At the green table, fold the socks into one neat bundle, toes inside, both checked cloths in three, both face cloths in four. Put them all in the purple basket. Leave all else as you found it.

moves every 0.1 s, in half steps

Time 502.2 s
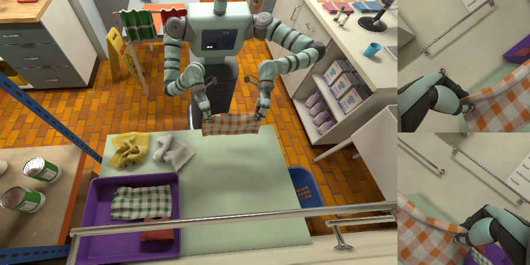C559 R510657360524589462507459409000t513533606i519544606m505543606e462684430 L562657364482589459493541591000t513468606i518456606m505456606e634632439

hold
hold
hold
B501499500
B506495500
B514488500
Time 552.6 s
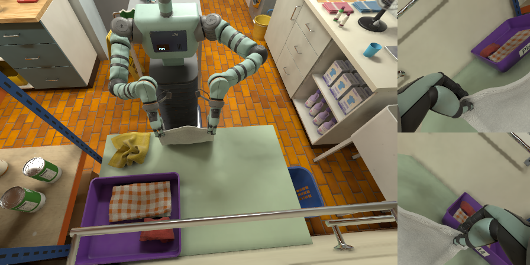C559 R460670348515598491508489401000t512531606i519543606m502541606e399666414 L511670352486598488493511599000t513466604i517457605m503458603e567635435

R501516468504502500500 L501516468505500498500
R503518469504502502500 L502516470506500501500
R501518472 L501518472
R501518474500500500500 L502520475
R502520477 L502520477
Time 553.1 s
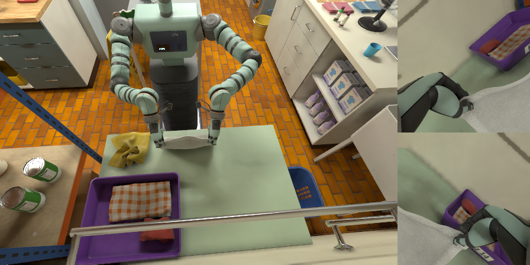C559 R460675339514599494507493400000t512531606i519543606m502541606e402662413 L512675343486599493493506600000t513466604i517457605m503458603e561638430

R502520477 L500520476e480506487
R502522477 L502522477
R501522478 L501522478
R500524480 L501524478
R500524480 L502524481
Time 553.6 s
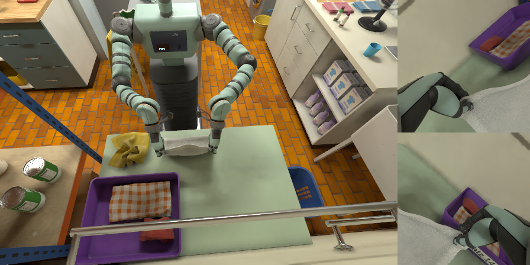C559 R461682333514599494507493400000t512531606i519543606m502541606e405661412 L512682336486599493493506600000t513466604i517457605m503458603e555641427

R502522481 L501524483
R501524483 L501524483
R500526485 L501526483
R499524487 L500524485
R499514493 L500512491
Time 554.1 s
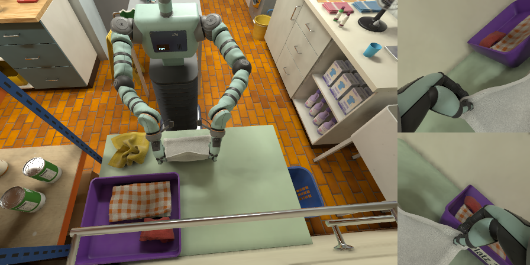C559 R461689327514599494507493400000t512531606i519543606m502541606e409659412 L512689331486599493493506600000t513466604i517457605m503458603e550645424

L500502500
hold
hold
hold
hold
